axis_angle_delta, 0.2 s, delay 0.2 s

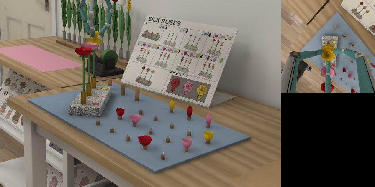R 594 23 241, 0 0 -100, 26 -97 0, 32, tips 0 -21 200, 20 11 200, -20 11 200. Base. Camera -320 -1257 515, 64 71 -30, 76 -65 5

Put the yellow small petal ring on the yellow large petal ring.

position: 0.0 0.0 -1.3; rotation: 0.33 -0.94 0.02 0.2; gripper: 2.9; thumb: 0.0 0.1 0.0; index: -0.2 -0.1 0.0; middle: 0.0 -0.1 0.0
base: 0.0 0.0 0.0
